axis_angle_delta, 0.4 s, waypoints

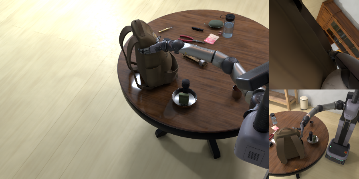R 748 -410 1095, 81 -58 -11, 53 80 -28, 81, tips 10 -31 88, 18 111 89, 3 110 91, -11 111 88. Camera 96 790 2268, 37 -55 -75, -89 -45 -11

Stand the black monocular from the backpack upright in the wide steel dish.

position: -0.3 -0.3 0.0; thumb: 0.6 -0.6 -0.7; index: 0.0 0.0 0.0; middle: 0.0 0.0 0.1; ring: 0.0 0.0 0.0
